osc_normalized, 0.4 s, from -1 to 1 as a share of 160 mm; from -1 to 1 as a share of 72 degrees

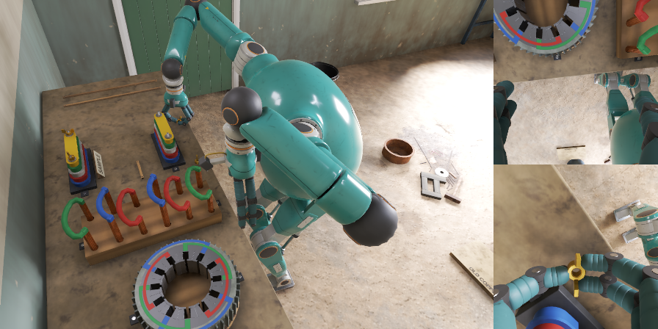R 364 -262 23, 0 0 -100, -91 42 0, 8, tips 0 -14 129, 12 12 131, -12 8 130. L 269 357 271, 0 0 -100, 0 -100 0, 126, tips 0 75 145, 12 -74 147, -12 -74 147. Base. Camera 391 832 846, -20 -69 -70, -97 25 3

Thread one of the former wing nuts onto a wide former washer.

[-0.001, -0.001, 0.266, 0.000, -0.001, 0.438, 1.00, 0.000, 0.000, 0.000, 0.000, 0.000, 0.000, 0.000, 0.000, 0.000, 0.000, 0.000, 0.000, 0.000, 0.000, 0.000, -1.00, 0.000, 0.000, 0.000, 0.000, 0.000, 0.000, 0.000, 0.000, 0.000, 0.000, 0.000, 0.000]
